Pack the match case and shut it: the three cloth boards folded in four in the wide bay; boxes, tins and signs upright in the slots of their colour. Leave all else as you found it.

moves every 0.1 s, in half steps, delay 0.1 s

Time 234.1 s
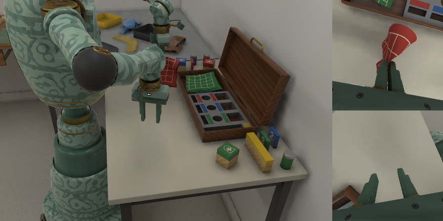C534 R489653456500600500402500520040e462573394 L496639546500600500519500402004e479583616

L490498527500492500500 B500500479
L490500529500492500500 B500500478
L492500529500490500500 B500500477
L490500529500490500500 B500500476
L490498531500490500500 B500500475
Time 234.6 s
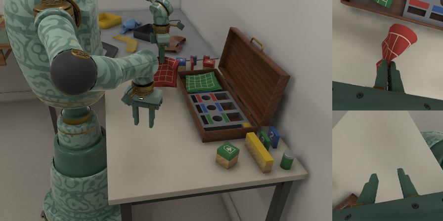C534 R483653449500600500404500528040e450573389 L496639546500600500519500402004e484583617

L490498531500490500500 B500500475
L490500531502490500500 B500500475
L490500531502490502500 B500500475
L490500533500490502500 B500500474
L490498533500490500500 B500500474
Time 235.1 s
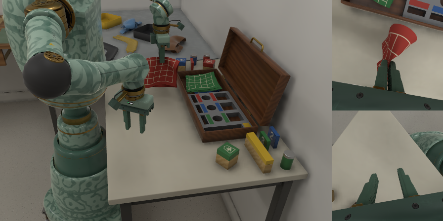C534 R476653443500600500407500536040e440573386 L496639546500600500519500402004e488583617

L490498533500490500500 B500500474
L490498533500490500500 B500500474
L490500531500490500500 B500500474
L490500531500490500500 B500500475
L490500531500490500500 B500500475
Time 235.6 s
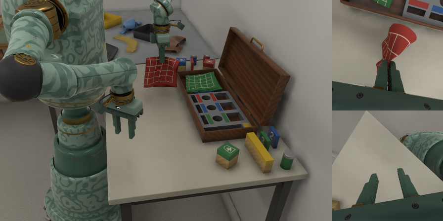C534 R469653437500600500411500545040e427573383 L496639545500600500519500402004e492583618

L492500531500490500500 B500500475
L492500531502492500500 B500500476
L492500529502492500500 B500500477
L490498529500492500500 B500500477
L492498527500490500500 B500500477
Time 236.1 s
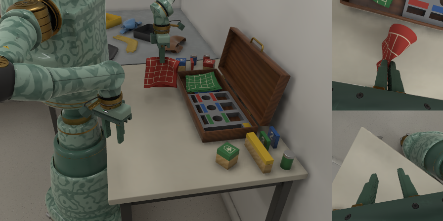C534 R460653431500600500415500553040e413573382 L496639545500600500518500402004e497583617

L492500527500490500500 B500500479
L493500525500492500500 B500500480
L493500525500494500500 B500500481
L493500523500494500500 B500500481
L493500521500494500500 B500500483
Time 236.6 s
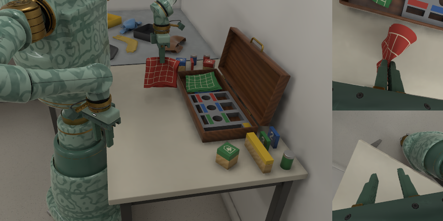C534 R454653428500600500419500559040e404573382 L497639545500600500518500402004e500583617

L493498519500494500500 B500500484
L494498517500494500500 B500500486
L494500517502494500500 B500500487
L496500516502494500500 B500500488
L496500514 B500500489
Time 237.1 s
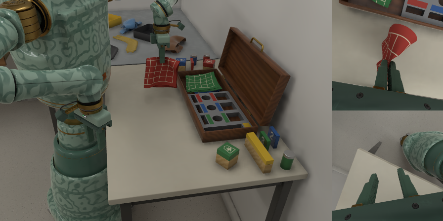C534 R448653425500600500423500564040e395573382 L496639545500600500518500402004e502582617

L496498512500496500500 B500500491
L497500510 B500500493
L497500508 B500500494
L497500506 B500500495
L498498504500498500500
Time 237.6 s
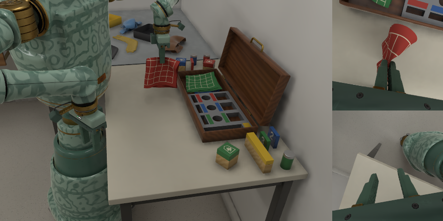C534 R446653424500600500424500566040e392573382 L496639545500600500518500402004e503582617

hold
hold
hold
hold
hold
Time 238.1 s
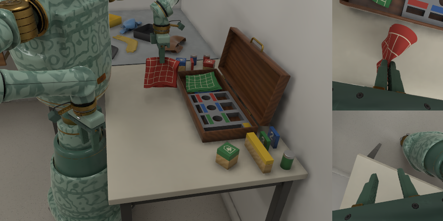C534 R445653424500600500425500566040e391573382 L496639545500600500518500402004e503582617

hold
L507496495
L517494490
L531490480
L544486473
L552482468
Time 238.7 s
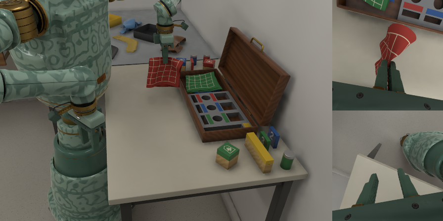C534 R445653424500600500425500566040e391573382 L501638542500600501518500402004e505582615

L557482467
L557486467498498500500
L558490469
L560494472
L562498474
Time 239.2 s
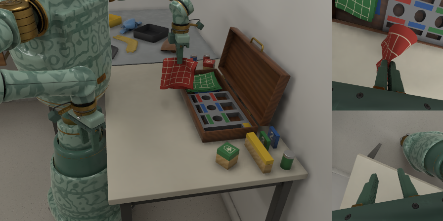C534 R445653424500600500425500566040e392573382 L516634534500600500519500402004e509580606

L562502476
L564502476
L564502476
L564502476
L562502476
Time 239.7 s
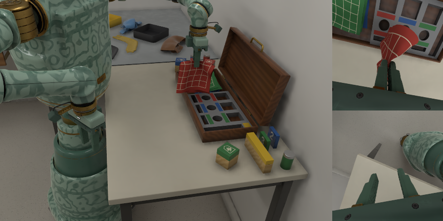C534 R445653424500600500425500566040e391573382 L534635526499600500519500402004e514579596

L562504476
L559512479
L557520481
L552530485
L548534488
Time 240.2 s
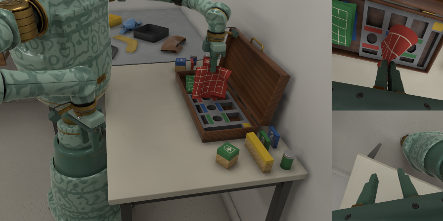C534 R445653424500600500425500566040e391573382 L549639521499600500519500402004e516580585

L535528492
L523518495
L508510499
L502504500
hold
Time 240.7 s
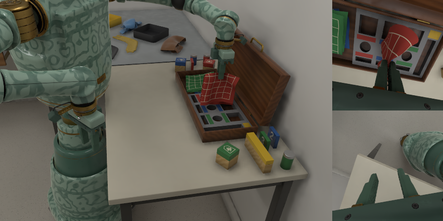C534 R445653424500600500425500566040e391573382 L555644519500600499519500402004e516582580

hold
hold
hold
hold
hold
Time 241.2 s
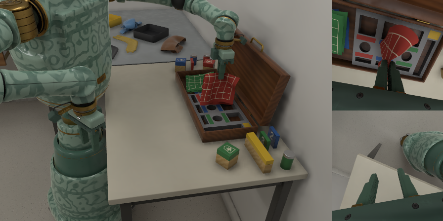C534 R445653424500600500425500566040e391573382 L555644519500600499519499402004e516582580

hold
hold
hold
hold
hold
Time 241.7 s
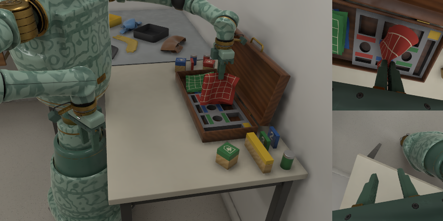C534 R445653424500600500425500566040e391573382 L555644519500600499519499402004e516582580

hold
hold
hold
hold
L499504506
L498512512
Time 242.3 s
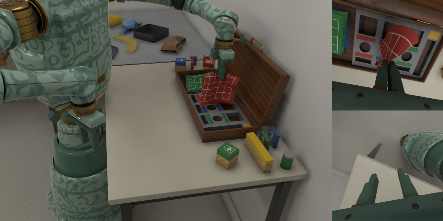C534 R445653424500600500425500566040e391573382 L555644519500600499519499402004e516582580

L495524520
L495532526
L496536532
L495536538
L493526541500500498500
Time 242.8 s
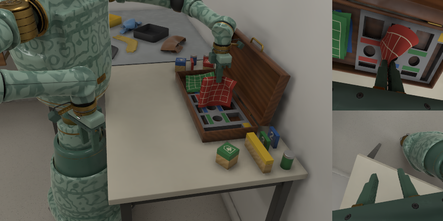C534 R445653424500600500425500566040e391573382 L554652527500600499519499402004e515586587

L492518547499500496500
L492508549499500494500
L491506553499500496500
L493504554499500494500
L493504554497500494500
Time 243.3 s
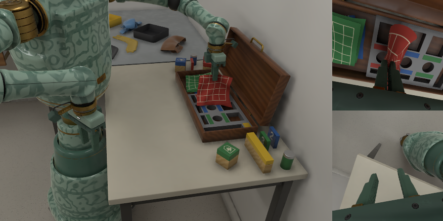C534 R445653424500600500425500566040e391573382 L552655538504600498519498402004e512588597

L491504553497500494500
L491504553499500496500
L491506553497500496500
L489508551494500497500
L489510551494500497500
